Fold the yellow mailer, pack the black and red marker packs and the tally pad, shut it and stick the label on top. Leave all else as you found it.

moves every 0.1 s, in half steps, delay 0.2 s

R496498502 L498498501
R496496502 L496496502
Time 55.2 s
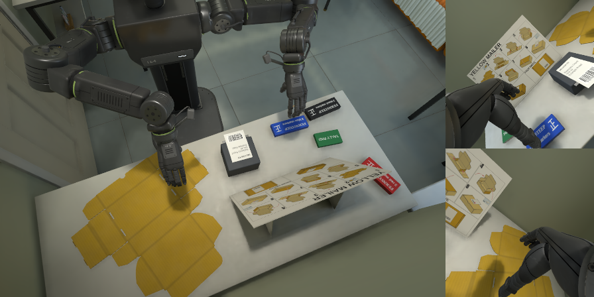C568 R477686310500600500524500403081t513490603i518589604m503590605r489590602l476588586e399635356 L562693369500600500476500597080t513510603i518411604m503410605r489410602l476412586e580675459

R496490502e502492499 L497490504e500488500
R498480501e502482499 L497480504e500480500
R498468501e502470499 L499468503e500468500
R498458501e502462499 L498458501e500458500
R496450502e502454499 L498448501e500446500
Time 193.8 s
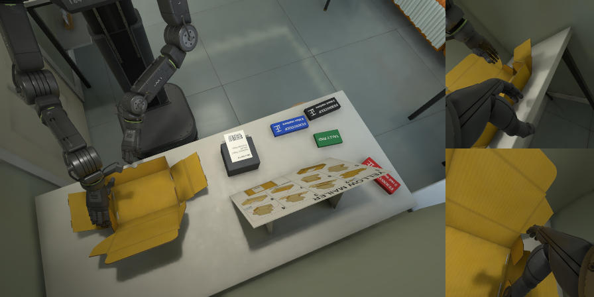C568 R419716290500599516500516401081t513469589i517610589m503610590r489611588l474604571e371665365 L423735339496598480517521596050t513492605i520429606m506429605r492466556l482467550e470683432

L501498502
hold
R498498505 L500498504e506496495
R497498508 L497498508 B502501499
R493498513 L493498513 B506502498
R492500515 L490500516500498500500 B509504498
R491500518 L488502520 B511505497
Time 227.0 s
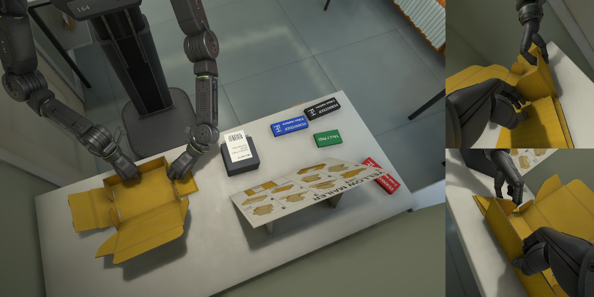C568 R429737320500600499572500431000t513533603i518545605m504541605r491534600l477540592e350679376 L466737319474593473565537567013t513470603i520444606m505445605r492466555l482467549e490673411

Lt499512501
Rt496527485m500499499r500497497 Lt499512502
hold
hold
hold
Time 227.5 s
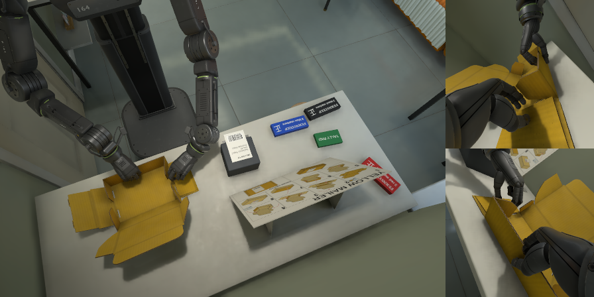C568 R429737320500600499572500431000t513533603i518545605m504541605r491534600l477540592e350679376 L466737319474593473565537567019t513476604i520445606m505445605r492466555l482467549e490673411

hold
Lt499506501
hold
Lt499505501
L504496504
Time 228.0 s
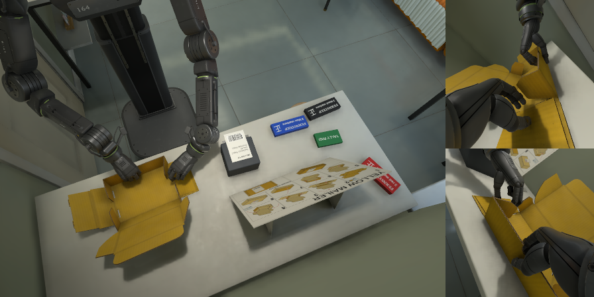C568 R429737320500600500572500431000t513533603i518545605m504541605r490534599l477540592e350679376 L466737319474593473565537567021t513479605i520445606m505445605r492466555l482467549e490673411

L513482509t499504500
L522468512
L529458512t500501500
L531458513502500499500t501497499i500499499m500499500
L535462516505500497500t501496499
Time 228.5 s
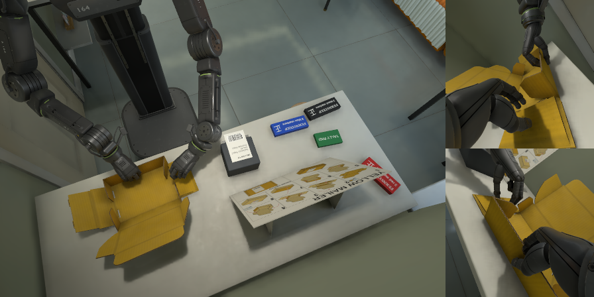C568 R429737320500600500572500431000t513533603i518545605m504541605r490534599l477540592e350679376 L468734320475593473565537567025t512482605i520445606m505445605r492466555l482467549e493674413

L536466518506500495500i500498500m500498500
L539468519506500495500e546482515
L536476522508494494500t500501500i500497500m500497500
L528492533508480494500i500498500
L519508542509468495500t500504500i500497500m500497500
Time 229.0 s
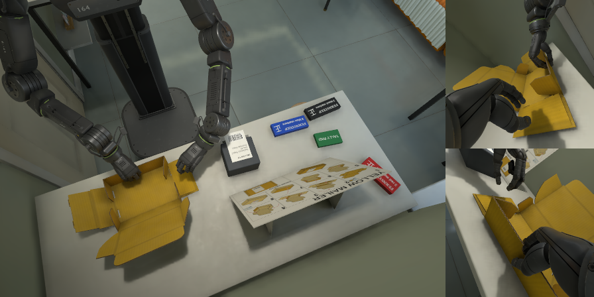C568 R429737320500600500572500431000t513533603i518545605m504541605r490534599l477540592e350679376 L477726324478595477565532569024t513479604i520442605m505442605r492466555l482467549e505671419

L513516547509460495500t500503500
L509518549507458496500t500504500i500496500m500496500
L509518549507458496500m500497500
L506518546507460496500t500504500i500496500m500496500
L503518541509460495500i500497500
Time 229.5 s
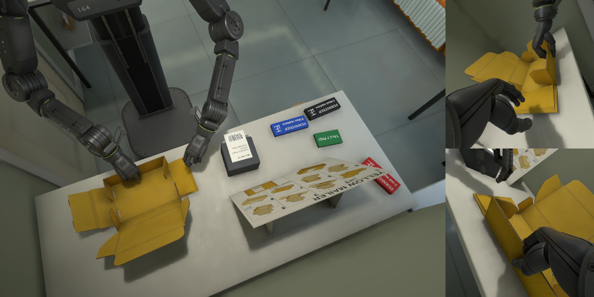C568 R429737320500600500572500431000t513533603i518545605m504541605r490534599l477540592e350679376 L481729334488597479545524586033t512483604i520438605m505437605r492466555l482467549e511673433

L497520535509458495500t500504500i500496500m500496500
L491524527510456497500t500504500i500496500m500496500
L486526521508456498500t500504500i500496500m500496500
L482526518510458497500t500505500i500496500m500496500
L485522514507464496500
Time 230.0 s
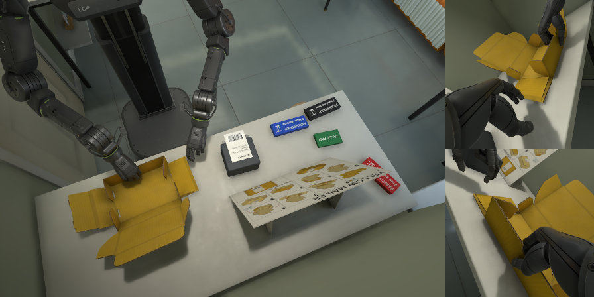C568 R429737320500600500572500431000t513533603i518545605m504541605r490534599l477540592e350679376 L480734341496598483516517597044t512489604i520432605m506432605r492466555l482467549e501681443

L491514509505476497500
hold
hold
Rt497527485m500499500r502496498
hold
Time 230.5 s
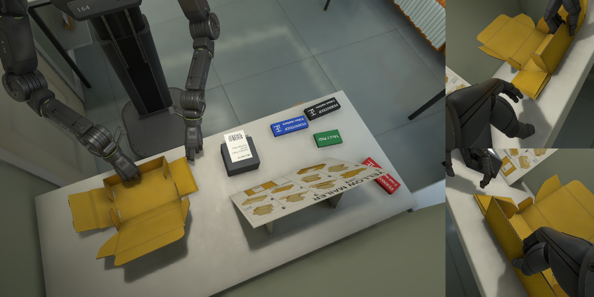C568 R429737320500600500572500431000t513533603i518545605m504541605r490534599l477540592e350679376 L479737343500599486500514599050t512492604i520429605m506429605r492466555l482467549e491686445

L496498497506500499500
L490494485521500501500
L486496478527500500500
L487502479522500500500
L491512491
L495518498
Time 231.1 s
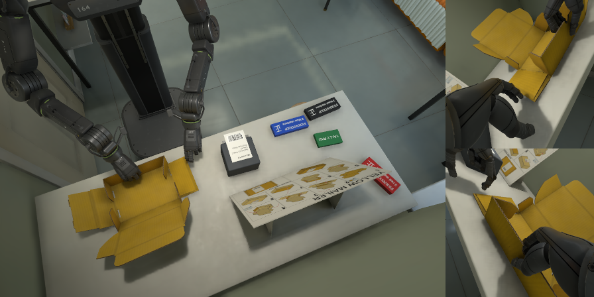C568 R429737320500600500572500431000t513533603i518545605m504541605r490534599l477540592e350679376 L477737341500600497500503600051t512492604i520429605m506429605r492466555l482467549e490685437

L497516499
L498510501
L498504501
Li500499500
hold
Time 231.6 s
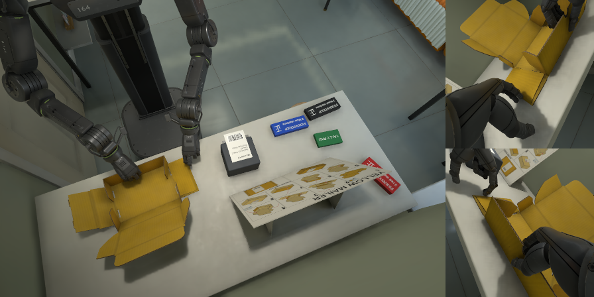C568 R429737320500600500572500431000t513532603i518545605m504541605r490534599l477540592e350679376 L476739340500600500500500600050t512492604i520429605m506429605r492466555l482467549e489685436

hold
R502502504t497516493i498486493r501498499
R502498504t500502500i500499500m500499500r500499500
Rt499500500i499501500m500501500r500501500l500501500 Li501499500
Rt498500499i497502500m500503500r499503500l500502500
Rt498500499i499503500m500504500r499504501l500503500 Li501498500
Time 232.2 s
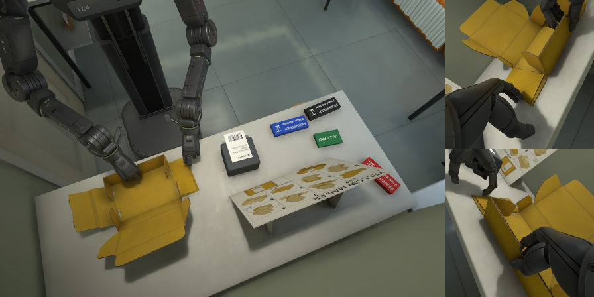C568 R429736321500600500572500431001t515530604i519545606m504540605r490533599l477540592e350679376 L476739340500600500500500600050t512493604i519430605m506429605r492466555l482467549e489685436

Rt499499499i500503500m500504500r499504500l500503500 Li501498500
Rt499493500i500509500m500512501r498510501l499511501
Rt499486500i499513499m500516500r498521503l500519500
Rt499483501i499516500m500519501r499522503l500520500
Rt500483500i499517500m500518500r500524502l500517500 Li500498501
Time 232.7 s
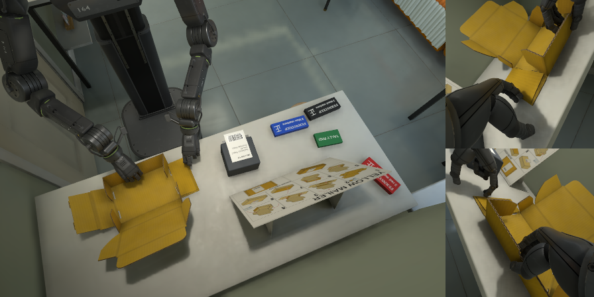C568 R429737321500600500572500431019t513522604i518555605m504553605r488546601l476553593e350679376 L476740340500600500500500600051t512493604i520429605m506429605r492466555l482467549e489685436

Rt500488500i500513500m500514500r501515501l500515499
Rt500494500r502512500l501509499
Ri500503500 Li500498500
Rl501502500
R500496500i500501500m500501500r500502500l500502500
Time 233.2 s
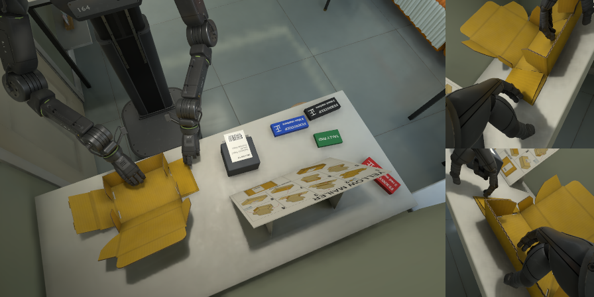C568 R429736321500600500572500431054t513505604i518572605m504573605r489571603l477574592e350679376 L476739340500600500500500600051t512493604i520429606m506429605r492466555l482467549e489685436

R498466501t500495500i500505500m500505500r500506500l500504499e489490488 L500502500
R501430502t500499500i500502500m500502500r500502500l500501500 L500504500i500498499
R519414502499502498500t500494500i500506500m500506500r500506500l500505498
R542420503t500498500i500502500m500502500r500502500l500502499
R578446508499506498500t500493500i500507500m500507500r500507499l500506497
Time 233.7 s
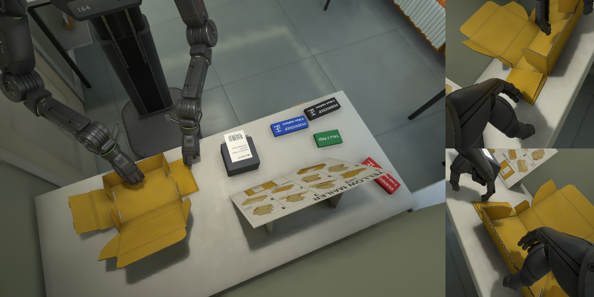C568 R430727321500600499572500431062t513502604i518577605m504577605r490577603l477578591e348677374 L476740340500600500500500600051t512493604i520429605m506429605r492466555l482467549e489685436

R607468508497508499500t500498500i500502500m500502500r500502499l500502499 L501502502
R626484510496512497500t500494500i500505500m500506500r500506500l500505498
R631490510496510497500t500497500i500502500m500503500r500503500l500501499
R623496503499500498500t500496500i500503500m500504500r500504500l500503499 Li500498501
R610504496500488500500i500502500
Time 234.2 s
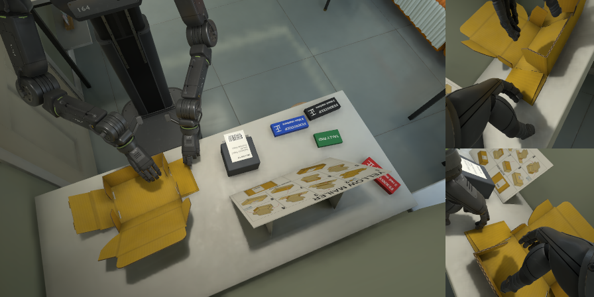C568 R452720322501600498568498426078t512494605i518584605m504584605r489585602l477584588e367679372 L476740340500600500500500600051t512493604i520429605m506429605r492466555l482467549e489685436

R588514487501478502500l500501500
R565526483502474504500l500501500
R537538486501480502500
R515546490
R497544495500498500500
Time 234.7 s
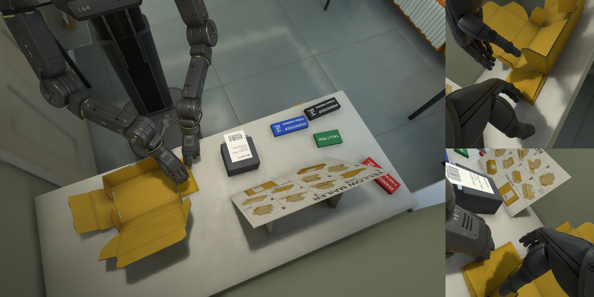C568 R470723320500600499576500435081t512492604i518586605m504586605r489587602l476585587e383674369 L476740340500600499500501600051t512493604i520429606m506429605r492466555l482467549e489685436

R487536493500502500500 Li499497500
R479522490500506500500
R473512487500508500500
R470504486499508498500
R470502486499508498500
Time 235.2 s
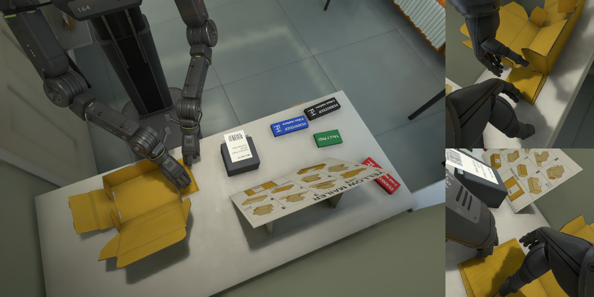C568 R469731318499600500576500436081t512492604i518586605m504586605r489587602l477585587e387673369 L476740340500600499500501600051t512493604i520429606m506429605r492466555l482467549e489685436

R468504485500508500500 Li500497499
R470502486500508500500
R478502488
R487500496
hold
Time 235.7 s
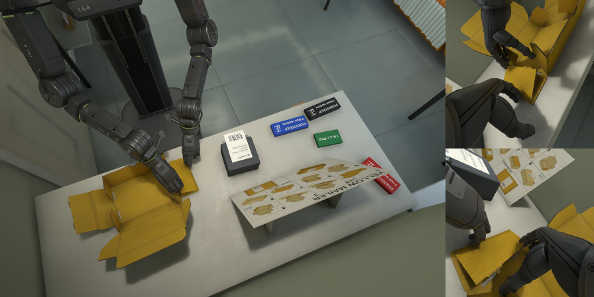C568 R463731314500600500572500431081t513492604i518586605m504586605r489587602l477585587e383675369 L476739340500600499500501600051t512493604i519429605m506429605r492466555l482467549e489685436

hold
Li501498501
hold
hold
R495482498t500501500
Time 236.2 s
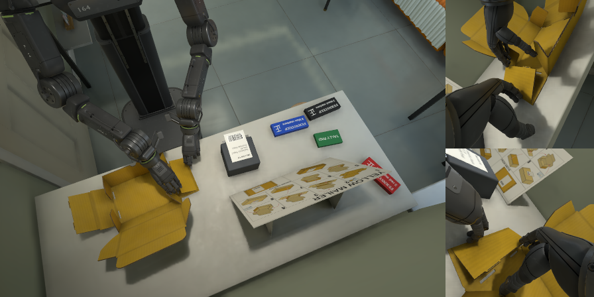C568 R462732314500600500572500431081t513492604i518586605m504586605r489587602l477585587e381675369 L476739340500600499500501600051t512493604i519429605m506429605r492466555l482467549e489685436

R491462496
R483440493t500499500e472490480
R474430488500502500500t500497499i500502499m500502500r500502500l500502499 Li501497500
R452430480500506500500
R428440469502510499500t500498499m500502500r500502500
R403458459502514499500t500496499i500506498m500504499r500504499l499503498 L499498503i502496501
